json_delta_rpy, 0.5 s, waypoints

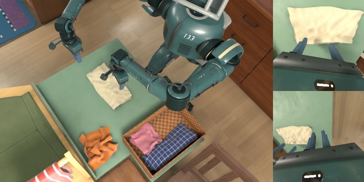R 508 -261 80, 0 26 -97, 8 -96 -26, 20. L 412 -55 61, 4 -4 -100, -18 -98 3, 74. Base. Camera 734 437 1212, -28 -31 -91, -79 61 4

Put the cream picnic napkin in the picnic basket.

{"left": {"position": {"x": 27.3, "y": -25.5, "z": -34.4}, "rotation": {"roll": 2.0, "pitch": 2.9, "yaw": 10.8}}}
